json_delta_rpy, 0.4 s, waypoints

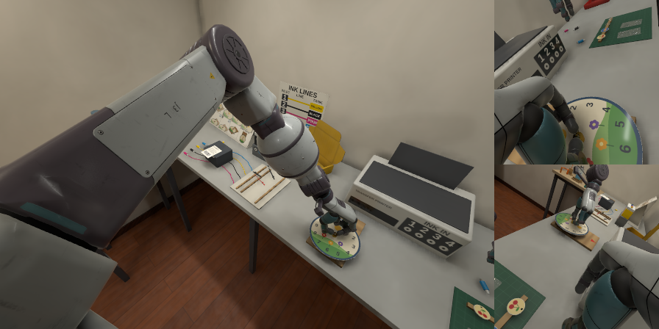R 654 -558 138, -11 4 -99, 18 98 2, 27, tips 22 25 153, 22 90 155, 9 54 93. L 633 -118 41, -14 -5 -99, -34 94 0, 2, tips 25 -41 134, 27 -71 136, 9 -56 79. Base. Camera 150 33 718, 69 29 -66, 39 -92 0

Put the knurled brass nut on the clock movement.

{"right": {"position": {"x": 0.2, "y": 0.0, "z": -0.5}, "thumb": {"thumb_x": 0.1, "thumb_y": -0.1, "thumb_z": 0.0}, "index": {"index_x": -0.1, "index_y": -0.2, "index_z": 0.0}, "middle": {"middle_x": 0.0, "middle_y": 0.0, "middle_z": 0.1}}, "left": {"position": {"x": 0.5, "y": -3.3, "z": 0.0}, "rotation": {"roll": 0.0, "pitch": 0.0, "yaw": -19.4}, "grip": 0.00, "thumb": {"thumb_x": 0.6, "thumb_y": -8.1, "thumb_z": -3.5}, "index": {"index_x": 1.2, "index_y": 6.6, "index_z": -3.4}, "middle": {"middle_x": 0.0, "middle_y": 0.0, "middle_z": -0.1}}, "base": {"forward": -0.1, "left": -0.1, "turn_left": 0.0}}
